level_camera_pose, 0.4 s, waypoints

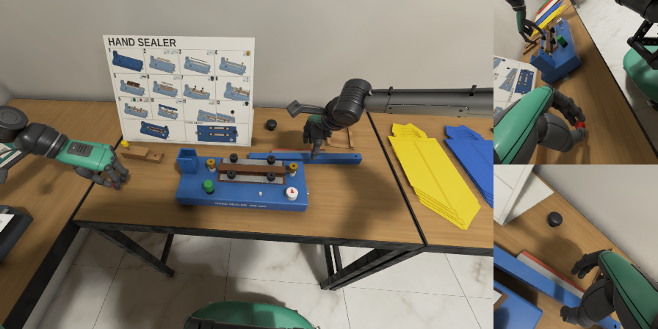R 180 445 409, 0 99 -14, 2 14 99, 55, tips 15 12 124, 24 82 125, 7 82 125, -10 40 66, -22 40 59. L -354 454 295, 0 100 0, -99 0 -10, 7, tips 15 -35 124, 24 -56 126, 6 -58 125, -10 -41 56, -22 -41 51. Base. Head 4 43. Camera 494, -1 79 62, 100 1 0
R545611352500599486502514599055t500500500i500500500m500500500r500500500l500500500 L412614324500600500401500490007t500500500i500500500m500500500r500500500l500500500 B500500500 E500500

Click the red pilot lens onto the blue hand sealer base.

R545611352500599486502514599056 L421600323500600500400500492000t502489496i498507497m500505498r500498499
